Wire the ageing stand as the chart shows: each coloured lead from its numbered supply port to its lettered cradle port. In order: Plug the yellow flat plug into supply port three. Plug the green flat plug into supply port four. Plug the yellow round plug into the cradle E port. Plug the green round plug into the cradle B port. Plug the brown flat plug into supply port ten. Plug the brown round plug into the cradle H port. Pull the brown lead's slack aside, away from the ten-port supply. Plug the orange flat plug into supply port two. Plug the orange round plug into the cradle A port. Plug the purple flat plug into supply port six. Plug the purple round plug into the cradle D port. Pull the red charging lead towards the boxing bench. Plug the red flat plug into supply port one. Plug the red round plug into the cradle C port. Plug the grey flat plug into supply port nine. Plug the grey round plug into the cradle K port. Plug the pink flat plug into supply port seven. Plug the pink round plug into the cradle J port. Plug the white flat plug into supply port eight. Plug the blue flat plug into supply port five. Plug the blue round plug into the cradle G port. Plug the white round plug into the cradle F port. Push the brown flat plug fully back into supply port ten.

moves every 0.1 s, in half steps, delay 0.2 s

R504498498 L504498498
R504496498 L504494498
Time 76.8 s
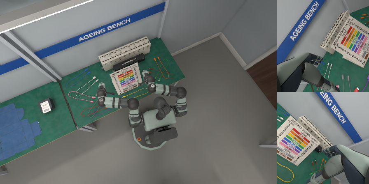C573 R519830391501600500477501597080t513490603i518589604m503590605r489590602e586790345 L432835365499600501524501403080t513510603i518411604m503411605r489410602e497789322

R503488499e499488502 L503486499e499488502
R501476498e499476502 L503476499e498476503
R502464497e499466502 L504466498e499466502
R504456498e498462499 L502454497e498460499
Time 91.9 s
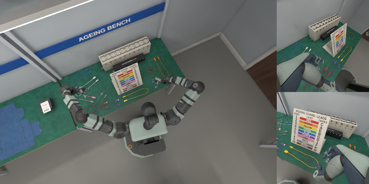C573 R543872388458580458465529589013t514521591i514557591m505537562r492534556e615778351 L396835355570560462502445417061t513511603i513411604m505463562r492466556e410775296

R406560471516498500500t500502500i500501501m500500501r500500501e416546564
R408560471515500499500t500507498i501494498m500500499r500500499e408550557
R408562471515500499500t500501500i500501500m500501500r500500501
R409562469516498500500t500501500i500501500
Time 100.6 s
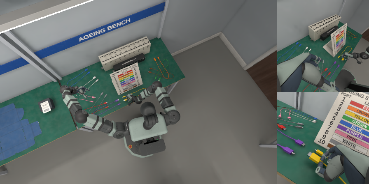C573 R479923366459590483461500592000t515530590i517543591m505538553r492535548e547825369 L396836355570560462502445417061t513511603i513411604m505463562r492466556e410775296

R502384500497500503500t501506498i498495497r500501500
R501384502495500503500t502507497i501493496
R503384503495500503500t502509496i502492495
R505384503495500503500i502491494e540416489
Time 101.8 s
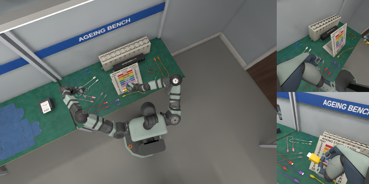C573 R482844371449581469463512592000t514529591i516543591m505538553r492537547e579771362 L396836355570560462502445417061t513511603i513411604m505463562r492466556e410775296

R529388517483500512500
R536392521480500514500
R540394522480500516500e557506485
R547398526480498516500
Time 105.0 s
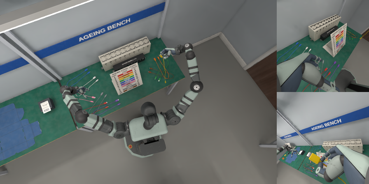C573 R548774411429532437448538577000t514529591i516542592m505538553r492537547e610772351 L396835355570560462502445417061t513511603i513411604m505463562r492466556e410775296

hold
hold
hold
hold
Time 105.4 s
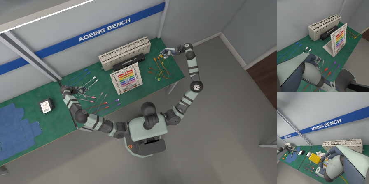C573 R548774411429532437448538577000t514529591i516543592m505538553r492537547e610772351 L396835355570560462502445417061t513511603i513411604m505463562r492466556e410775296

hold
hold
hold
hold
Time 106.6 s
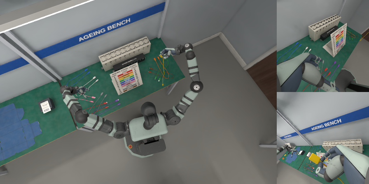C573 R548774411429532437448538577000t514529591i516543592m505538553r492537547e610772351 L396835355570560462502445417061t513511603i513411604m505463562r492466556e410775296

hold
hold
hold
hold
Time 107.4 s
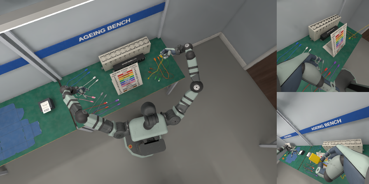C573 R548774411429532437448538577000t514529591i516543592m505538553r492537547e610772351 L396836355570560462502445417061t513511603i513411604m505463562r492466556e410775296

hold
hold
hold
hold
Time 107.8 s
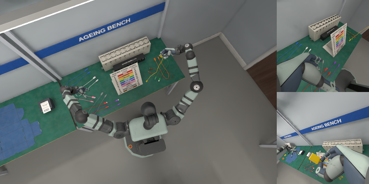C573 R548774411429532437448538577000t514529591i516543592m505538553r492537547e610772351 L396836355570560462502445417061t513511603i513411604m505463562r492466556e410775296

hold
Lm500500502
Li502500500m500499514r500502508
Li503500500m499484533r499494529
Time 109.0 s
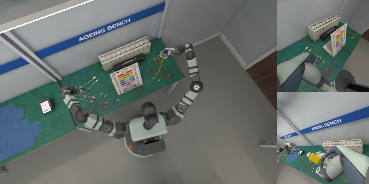C573 R548774411429532437448538577000t514529591i516543592m505538553r492537547e610772351 L396836355570560462502445417080t513511603i518411604m503411605r489412602e410775296

L514494510501498502500t500496501i500507501m500505500r500505500
L530486530502496507500t500493501i500510501m500508500r500509500
L549488553501496511500t500491501i500510500m500510500r500510500
L565496570503494513500t500489500i500510500m500511500r500511500
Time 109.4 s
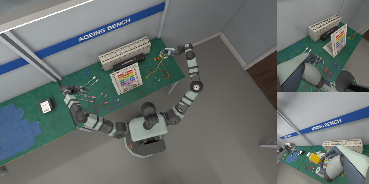C573 R548774411429532437448538577000t514529591i516543592m505538553r492537547e610772351 L399834358569562463504445416078t513507604i517418605m503415605r489416602e412774296

L575504580504494516500t500489500i500511500m500511500r500511500
L576508585504492516500t500489500i500505500m500512500r500511500
L576512585504492516500t500494500i500505500m500505500r500505500
L576514583504494517500t500495500i500503500m500505500r500504500
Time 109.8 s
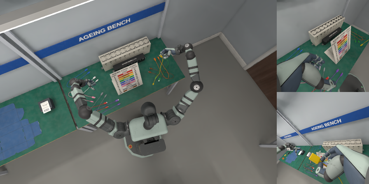C573 R549774411429532437448538577000t514529591i516543592m505538553r492537547e610772351 L414835376564570468514448416052t513494604i517430605m503429605r490429602e419769305

L576514583504494517500t500498500i500502500m500501500
L576516583504492516500t500490500i500506500m500503500
L576518583504492516500t500499500i500501500m500501500
L577520581504494516500r500499500
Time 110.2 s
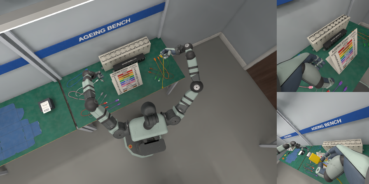C573 R549774411429532437448538577000t514529591i516543592m505538553r492537547e610772350 L430839396556578472525453416043t513488605i517433605m503433605r490433602e429769318

L577522579502494515500t500503500r500499500
L577526579503496513500t500501500r500500501
L577528579503496513500r500501500
L578530577503496513500r500501500
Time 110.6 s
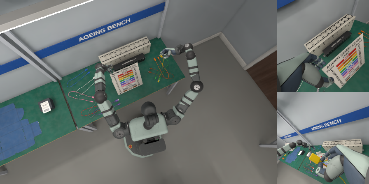C573 R549774411429532437448538577000t514529591i516543592m505538553r492537547e611772350 L445843413548584476533457416042t513488605i517434605m503434605r490432602e440772329

L574532568501496511500
L568534560502496509500
L556532541
L540528520503498503500
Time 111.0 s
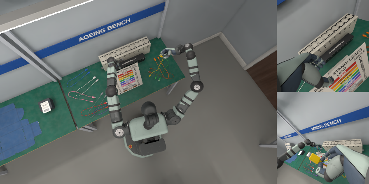C573 R549774411429531437448538577000t514529591i516543592m505538553r492537547e611772350 L461850430541588477539461417042t513488605i517433605m503434605r490433602e456786343

L521516507
R496498493500500500500
L498500491500500500500
hold
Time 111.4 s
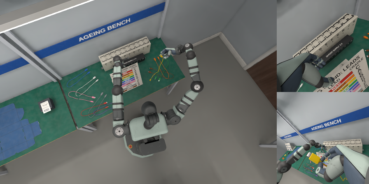C573 R549774411429531437448538577000t514529591i516543592m505538553r492537547e611772350 L469856436539590479541463417042t513488605i517433605m503434605r490433602e465801349

hold
hold
hold
hold
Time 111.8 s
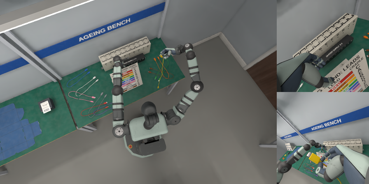C573 R549774411429531437448538577000t514529591i516543592m505538553r492537547e611772350 L469856436539589479541462417042t513488605i517433605m503434605r490433602e465801349

hold
L498498493
hold
hold
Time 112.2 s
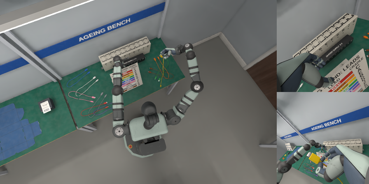C573 R549774411429531437448538577000t514529591i516543592m505538553r492537547e611772350 L469855436539590479541463417042t513488605i517433605m503434605r490433602e465801349

hold
hold
hold
hold
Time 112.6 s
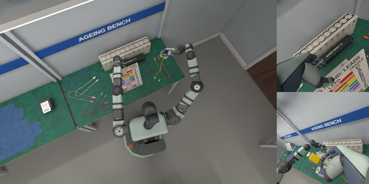C573 R549774411429531437448538577000t514529591i516543592m505538553r492537547e611772350 L469856436539590479541462417042t513488605i517433605m503434605r490433602e465801349

hold
hold
hold
hold
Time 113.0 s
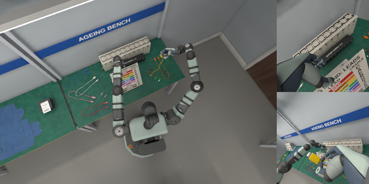C573 R549774411429531437448538577000t514529591i516543592m505538553r492537547e611772350 L469856436539590479541462417042t513488605i517433605m503434605r490433602e465801349

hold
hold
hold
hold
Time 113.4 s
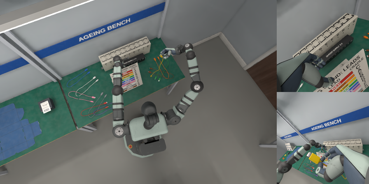C573 R549774411429531437448538577000t514529591i516543592m505538553r492537547e611772350 L469856436539590479541462417042t513488605i517433605m503434605r490433602e465801349

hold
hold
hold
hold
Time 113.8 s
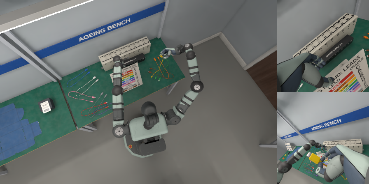C573 R549774411429531437448538577000t514529591i516543592m505538553r492537547e611772350 L469856436539589479541462417042t513488605i517433605m503434605r490433602e465801349

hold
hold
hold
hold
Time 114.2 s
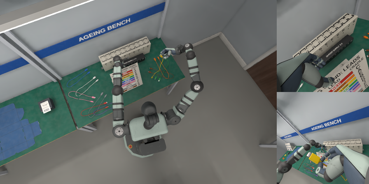C573 R549774411429531437448538577000t514529591i516543592m505538553r492537547e611772350 L469856436539589479541462417042t513488605i517433605m503434605r490433602e465801349

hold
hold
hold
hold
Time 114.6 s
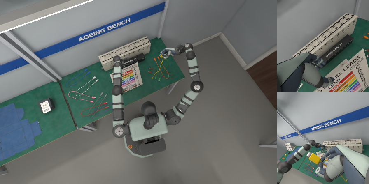C573 R549774411429531437448538577000t514529591i516543592m505538553r492537547e611772350 L469856436539589479541462417042t513488605i517433605m503434605r490433602e465801349

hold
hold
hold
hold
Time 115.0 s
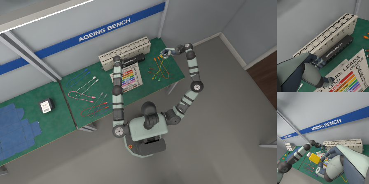C573 R549774411429531437448538577000t514529591i516543592m505538553r492537547e611772350 L469856436539589479541462417042t513488605i517433605m503434605r490433602e465801349

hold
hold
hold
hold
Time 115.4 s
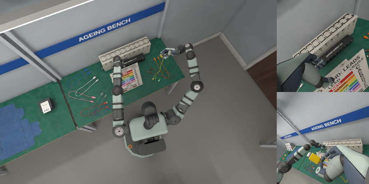C573 R549774411429531437448538577000t514529591i516543592m505538553r492537547e611772350 L469856436539589479541462417042t513488605i517433605m503434605r490433602e465801349

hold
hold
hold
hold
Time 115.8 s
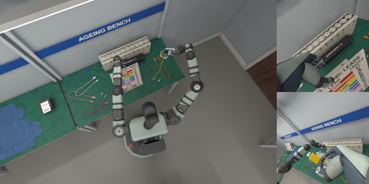C573 R549774411429531437448538577000t514529591i516543592m505538553r492537547e611772350 L469856436539590479541462417042t513488605i517433605m503434605r490433602e465801349

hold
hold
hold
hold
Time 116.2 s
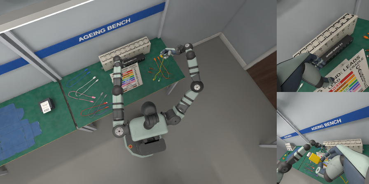C573 R549774411429531437448538577000t514529591i516543592m505538553r492537547e611772350 L469856436539590479541462417042t513488605i517433605m503434605r490433602e465801349

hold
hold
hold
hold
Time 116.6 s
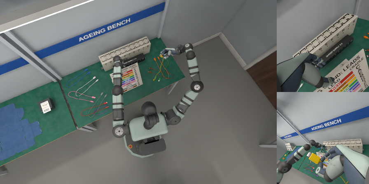C573 R549774411429531437448538577000t514529591i516543592m505538553r492537547e611772350 L469856436539589479541462417042t513488605i517433605m503434605r490433602e465801349

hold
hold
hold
L501512486
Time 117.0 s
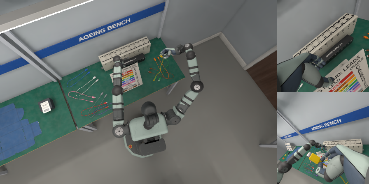C573 R549774411429531437448538577000t514529591i516543592m505538553r492537547e611772350 L469856436539590479541462417042t513488605i517433605m503434605r490433602e465801349

L505526479t500498500i500502500m500502500r500502500
L506530475t500496500m500501500
L506530475t500490499i500505500m500502500r500503500
L506532475t500498500i500502500m500502500
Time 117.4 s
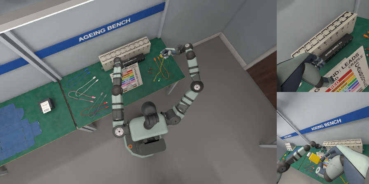C573 R549774411429531437448538577000t514529591i516543592m505538553r492537547e611772350 L470860433539589479541462417039t513487605i517435605m504435605r490435602e464796348

L506532477t500496500i500503500r500504500
L505530481t501489498i500507499m500505499r500503500
L504524484t500499500i500502500m500502500
L501514488t500496500i500503500m500502500
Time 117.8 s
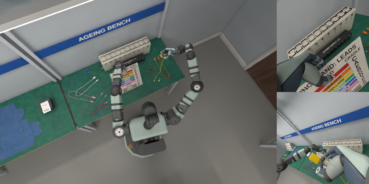C573 R549774411429531437448538577000t514529591i516543592m505538553r492537547e611772350 L472868429539589479541462417029t513480604i517439605m504437605r490438602e463793347

Lt499506501i500498501
hold
Lt499500500i500501500m500501500r500502500
Lt500495500i500506499m500504500r500505500
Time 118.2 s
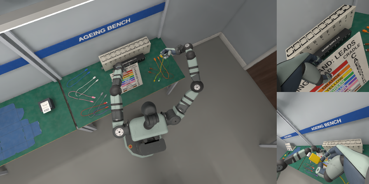C573 R549774411429531437448538577000t514529591i516543592m505538553r492537547e611772350 L472870428539589479541462417028t513480604i517440606m504439605r490439602e462793347

Lt500495500r500505500
Lt500496500i500505500m500504500r500505500
L499498496t500496500i500504500m500504500r500505500
Li500504500m500504500r500505500
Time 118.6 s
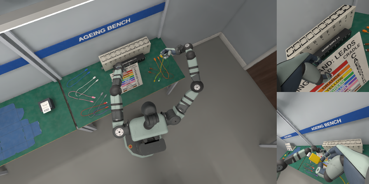C573 R549774411429531437448538577000t514529591i516543592m505538553r492537547e611772350 L472870428539589479541462417020t513476604i517445605m504443605r490443602e462793347

Lt500496500i500505500m500504500r500505500
Lt500496500i500504500m500504500r500505500
Lt500496500i500504500m500504500r500505500
Lt500496500i500505500m500504500r500506500
